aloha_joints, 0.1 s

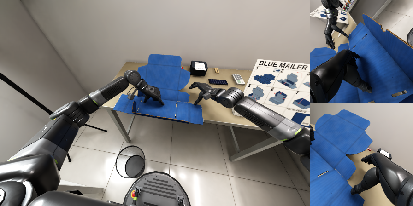R joints 67 46 -70 94 51 -31 39, 618 -135 848, 24 37 -90, 89 29 36, 96, tips 15 -12 123, 21 101 126, 4 106 125, -13 107 122, -28 103 103. L joints 66 33 -59 83 88 -69 -55, 543 101 812, 14 -1 -99, 0 100 -1, 74, tips 15 14 122, 15 -105 124, 6 -44 75, -10 -40 66, -21 -39 59. Torso joints 227. Base. Head 10 43. Camera 123 14 1311, 64 13 -76, 17 -98 -2
[1.149, 0.579, -1.029, 1.441, 1.533, -1.210, -0.962, 0.77, 0.015, 0.014, 0.122, 0.015, -0.105, 0.124, 0.006, -0.044, 0.075, -0.010, -0.040, 0.066, -0.021, -0.039, 0.059, 1.161, 0.807, -1.216, 1.636, 0.891, -0.547, 0.687, 1.00, 0.015, -0.012, 0.123, 0.021, 0.101, 0.126, 0.004, 0.106, 0.125, -0.013, 0.107, 0.122, -0.028, 0.103, 0.103, 0.227, 0.000, 0.000, 0.000, 0.174, 0.758]

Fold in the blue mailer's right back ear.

[1.140, 0.575, -1.035, 1.429, 1.530, -1.207, -0.971, 0.73, 0.016, 0.010, 0.124, 0.016, -0.106, 0.124, 0.006, -0.044, 0.075, -0.010, -0.040, 0.066, -0.021, -0.039, 0.059, 1.166, 0.801, -1.217, 1.627, 0.897, -0.548, 0.680, 1.00, 0.016, -0.011, 0.123, 0.021, 0.105, 0.124, 0.004, 0.106, 0.125, -0.013, 0.107, 0.122, -0.028, 0.104, 0.102, 0.226, 0.000, 0.000, 0.000, 0.176, 0.758]
